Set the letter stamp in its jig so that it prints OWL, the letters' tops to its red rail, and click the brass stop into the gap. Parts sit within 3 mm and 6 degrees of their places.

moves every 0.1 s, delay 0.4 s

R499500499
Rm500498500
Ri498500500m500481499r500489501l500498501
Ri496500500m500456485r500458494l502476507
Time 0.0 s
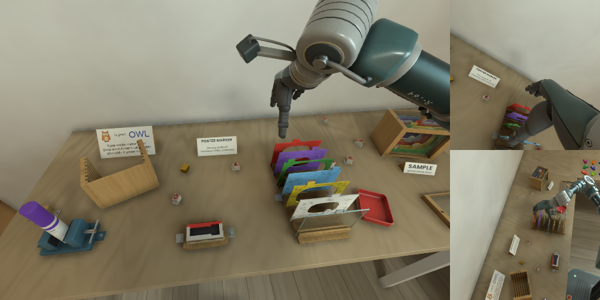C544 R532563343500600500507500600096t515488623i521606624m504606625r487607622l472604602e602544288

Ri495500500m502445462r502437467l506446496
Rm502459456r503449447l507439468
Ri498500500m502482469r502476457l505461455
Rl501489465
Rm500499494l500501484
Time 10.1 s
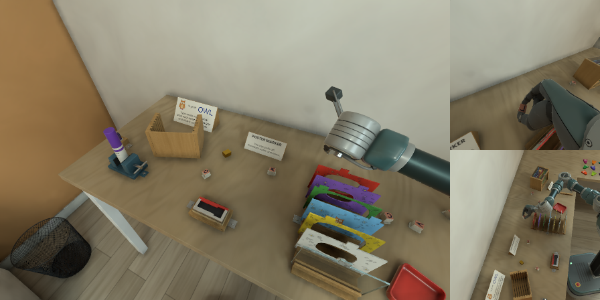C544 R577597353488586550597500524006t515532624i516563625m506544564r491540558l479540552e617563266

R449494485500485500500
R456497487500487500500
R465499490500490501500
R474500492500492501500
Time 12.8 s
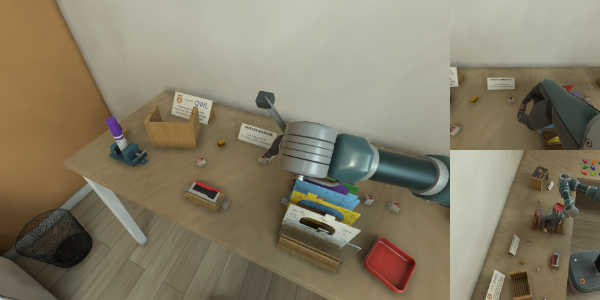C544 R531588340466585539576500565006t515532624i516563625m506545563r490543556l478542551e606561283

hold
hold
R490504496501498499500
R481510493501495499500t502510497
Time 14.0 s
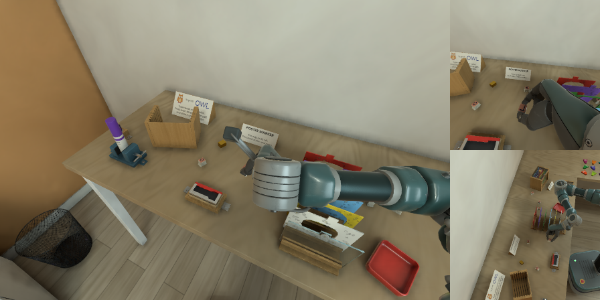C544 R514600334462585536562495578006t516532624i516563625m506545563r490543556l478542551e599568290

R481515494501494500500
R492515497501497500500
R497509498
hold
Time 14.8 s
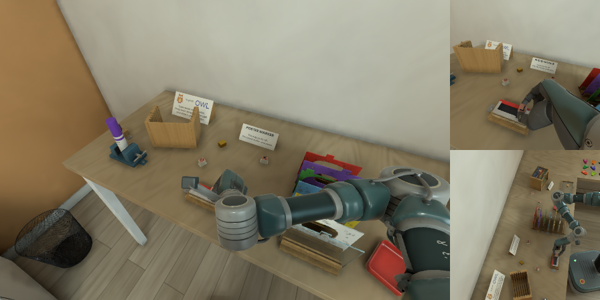C544 R493615328458585531544490589006t516532624i516563625m506545563r490543556l478542551e584579299

R500499500
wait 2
R499500499
hold
R499501499
R499503499500499499500
R499506499500499498500
R498507499
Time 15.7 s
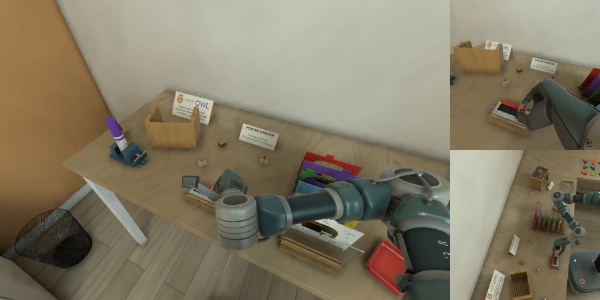C544 R494615328458585531544490589006t516532624i516563625m506545563r490543556l478542551e584579299

R498505499
R499503498
R499501498499500500500
R499500498
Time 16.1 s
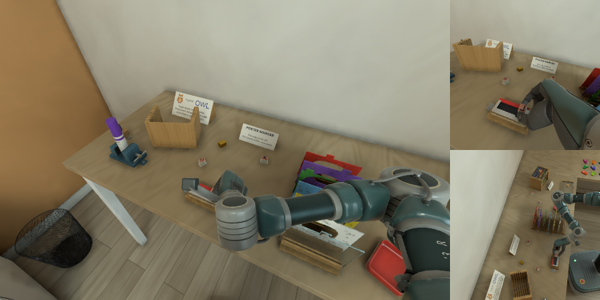C544 R494617328459586530543489590006t516532624i516563625m506545563r490543556l478542551e584579298

R498501498499500501500
R499502499496500502500
R500503501494500502500
R500503501495500502500
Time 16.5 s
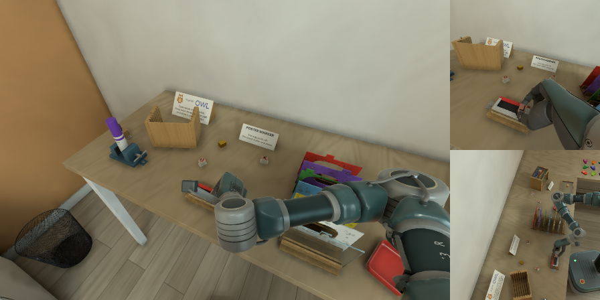C544 R493618328459586530543490590006t516532624i516563625m506545563r490543556l478542551e584580298

R500503501496500502500
R498502501
R495501501
R489501504t500509497i501489497
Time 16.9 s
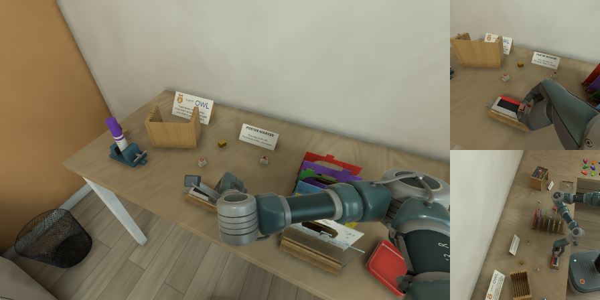C544 R493620328456586525543496590006t516533624i516563625m506545563r490543556l478542551e585580298

R484500506
R482500508
R481501508
R481501507
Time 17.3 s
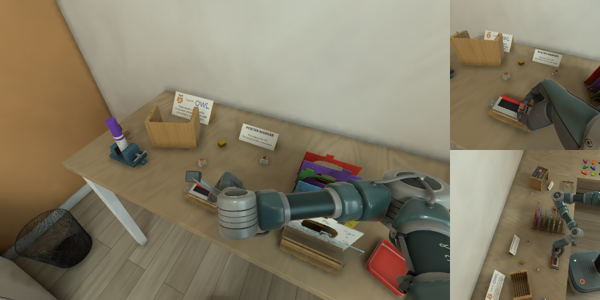C544 R491620330455586522543499590006t516533624i516563625m506545563r490543556l478542551e584580298

R483500507
R487500505
R492501502
hold
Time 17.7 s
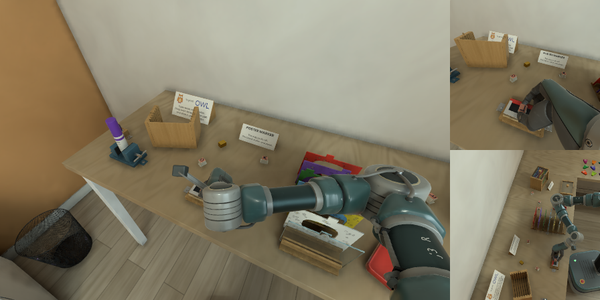C544 R485620333455586522543499590006t515532624i515562625m506545563r490543556l478542551e579581301

hold
hold
R498500499t500505499i501495499
Rt499500500i500499500
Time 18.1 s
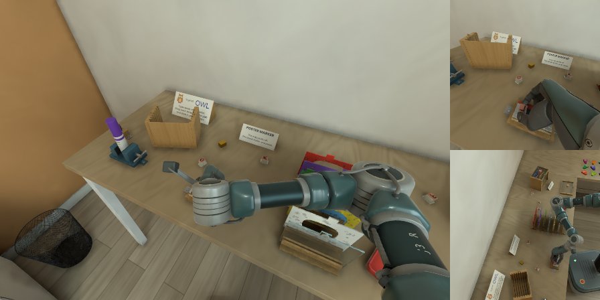C544 R481620335455586522543499590006t515532624i515562625m506545563r490543556l478542551e573581304

Rt500499500i500501500
R499499500t500498500i500501500
R502490501500501499500t500498500i500502500
R506481504499504498500t500497500i500502500
R516481510498513496500t500491500i500509500m500498503r500500503l500499503e497484506
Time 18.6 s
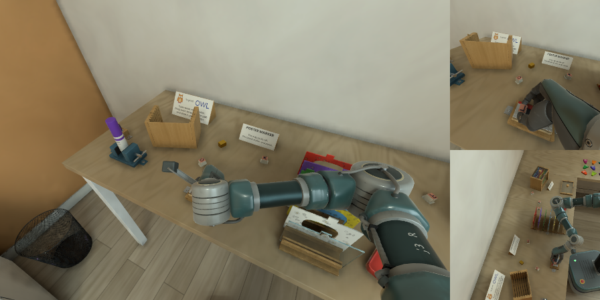C544 R481620335455586522543499590008t515531624i515563625m506545563r490543556l478542551e573581304

R526488516496521494500t500491500m500498505r500499504e494474509
R533495520494526492500i500507500m500499509r500498507l501498506e492463511
R538499523492530491500m500500506l500499503e491461510
R540501525491531492500t500498500m500501505r500501503l501498503e492464507
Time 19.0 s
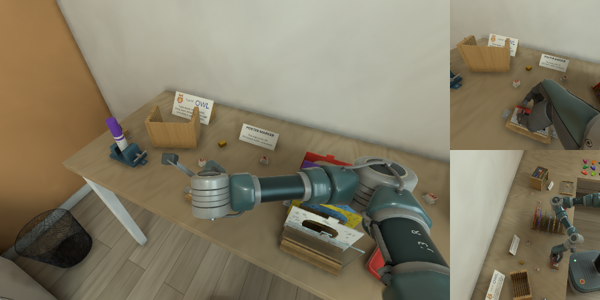C544 R485614338460588525551499586014t515527624i515567625m506544564r490543557l478542551e573577305

R540503526490531493500m500501503r500500502l501499503e493466505
R540504526490530494500m500500502r500500502
R540503526489530495500r500499502
R541504525488531497500l500500501
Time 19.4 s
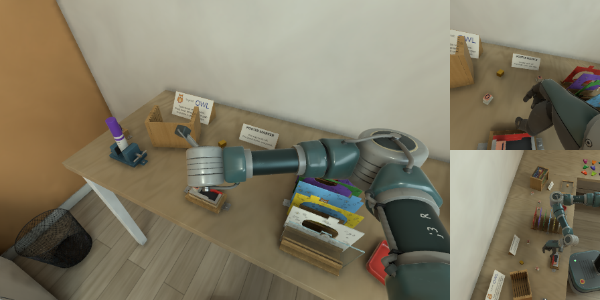C544 R499613346479594528579500561023t515520624i515574625m506543571r490541563l478540556e570565308

R541503525489531498500
R539503525490529499500
R535504523491526501500
R525509516494519501500
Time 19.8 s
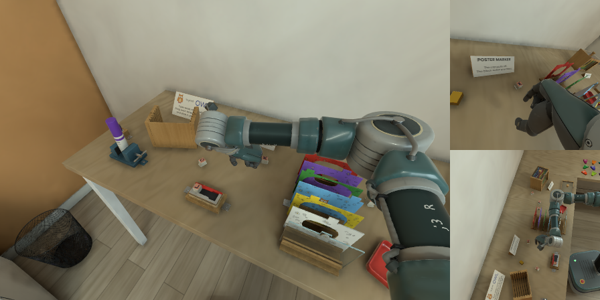C544 R518615357496598517598500519025t515519624i515574625m506543574r490541565l479539559e568557310

R514514508497511500500
R506510503499505500500
R501503500
Re490467503
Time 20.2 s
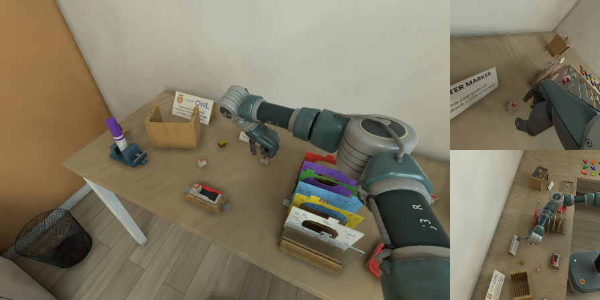C544 R535617367500600502597501478025t515519624i515574625m506543574r490541566l479539559e564559311

Re490467503
Re485452504
hold
hold
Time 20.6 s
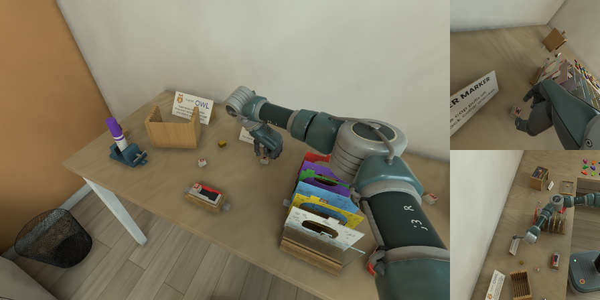C544 R537621368499600500596501471025t515519624i515574625m506543574r490541566l479539559e562561311

hold
hold
hold
hold
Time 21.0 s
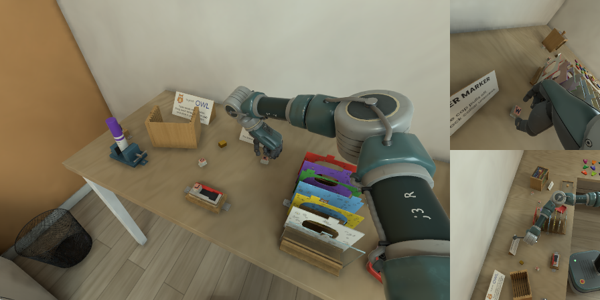C544 R537621368500600501596501471025t515519624i515574625m506543574r490541566l479539559e559549312

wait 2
R498504500500501499500t500504500i499495500
R497509501
R497511501t500504500i500495500
R498510500t500503500i500494500
R499506499t500503500i500494500
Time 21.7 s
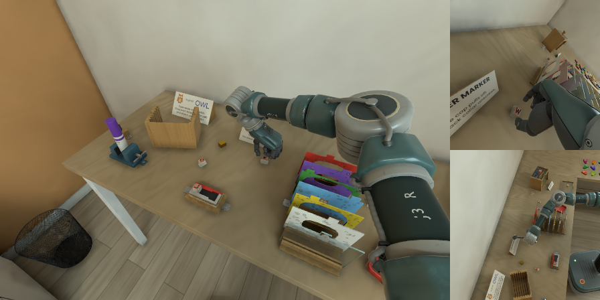C544 R537621368499600500596501471024t515519624i515574625m506543574r490541566l479539559e559549312

Rt500503500i500494500
R500499499t500503500i501494500
Rt500503500i501494500
Rt500503500i501494500
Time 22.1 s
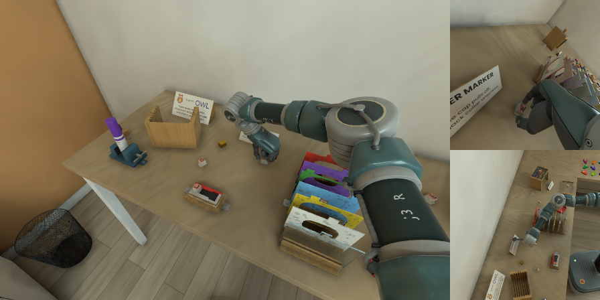C544 R536626369500600500595500470016t515524624i515568626m506543574r490541566l479539559e557552312

R499498499t500504500i500494500
R496490496499498500500t500502500i500497499
R492481493499495499500t501506498i501493497m500500499r500500499l500501499
R485479485500486499500t501511497i502490496m500500497r500500497l501500497
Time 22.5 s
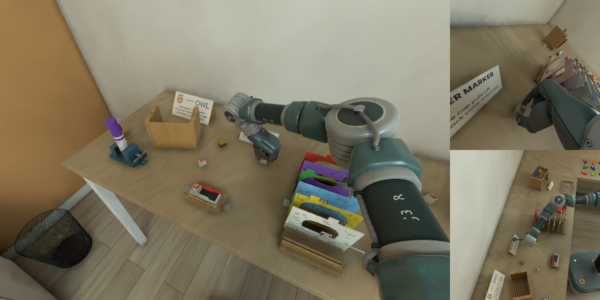C544 R536626369500600500595500470010t515527624i516561626m506543574r490541566l479539559e557552312

R477482478500478498500t501512497i502490496
R470486472500473498500t501512497i502489496m500500497r500500497l501500497
R466488469500470498500m500500497r500500497l501500497
R465489467500469498500m500500497
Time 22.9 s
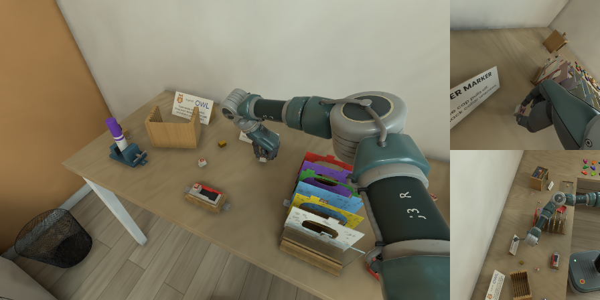C544 R534621367501600500597499476008t515527624i516558625m506543573r490541565l479539559e557549312

R466490467500469498500m500500497r500500497l500500498
R466490468500470498500
R465490467500470498500m500500497r500501497l500501498
R465492467501469498500
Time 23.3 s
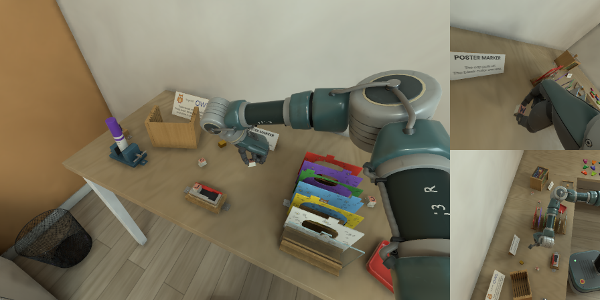C544 R522615355504600501598496518008t515528624i516558625m506544569r490540561l480539555e560541311

R466494467501469499500
R469501469501472499500m500501498r499501499l500501499
R473507474501475499500
R481513483501482500500
